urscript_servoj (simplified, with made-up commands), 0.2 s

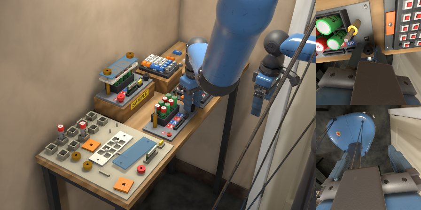R joints 1 -47 129 0 -82 -1, 151 -216 98, 0 0 -100, 0 -100 0, 94. L joints -52 20 60 0 -80 36, 370 -148 34, 0 0 -100, -27 -96 0, 33. Torso joints 833. Base. Camera -169 864 876, 45 -67 -60, -82 -58 3
right: servoj([0.0099, -0.8176, 2.2519, 0.0000, -1.4336, -0.0089])
right: rq_move(0)
left: servoj([-0.8989, 0.3490, 1.0499, -0.0031, -1.3996, 0.6234])
left: rq_move(167)
set_torso([0.833])
set_base([0.000, 0.000, 0.0000])

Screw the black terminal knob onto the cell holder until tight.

left: servoj([-0.8978, 0.3471, 1.0524, -0.0008, -1.3975, 1.0926])
